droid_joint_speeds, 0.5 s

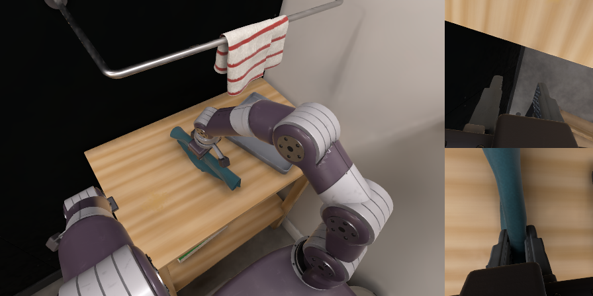R joints -10 11 36 86 -15 34 9, 508 -141 73, 27 -10 -96, 20 -97 16, 19. L joints 2 -6 39 102 1 22 -91, 463 201 101, 38 1 -92, -92 -2 -38, 40. Torso joints 643. Base. Camera 92 150 785, 45 -40 -80, -58 -81 8

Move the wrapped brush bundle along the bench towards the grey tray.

[0.09, 0.09, 0.18, -0.11, -0.64, 0.04, 0.75, 0.89, 0.00, 0.00, 0.00, 0.00, 0.00, 0.00, 0.00, 0.57, 0.000, 0.000, 0.000, 0.000]
